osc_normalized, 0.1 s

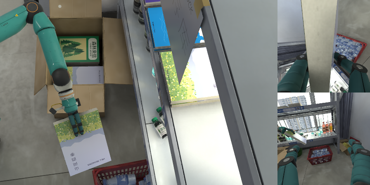R 332 -387 767, 91 41 -7, 40 -91 -9, 126, tips 0 -75 146, 12 74 147, -12 74 147. L 608 169 719, 55 -62 -56, -36 43 -83, 19, tips 0 34 145, 12 -3 145, -12 -2 146. Base. Camera 922 -374 2372, -8 43 -90, 94 33 8

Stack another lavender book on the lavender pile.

[0.000, 0.000, 0.000, 0.000, 0.000, 0.000, -1.00, 0.000, 0.000, 0.000, 0.000, 0.000, 0.000, 0.000, 0.000, 0.000, 0.000, 0.000, 0.000, 0.000, 0.000, 0.000, 0.95, 0.000, 0.000, 0.000, 0.000, 0.000, 0.000, 0.000, 0.000, 0.000, -0.008, -0.065, -0.057]
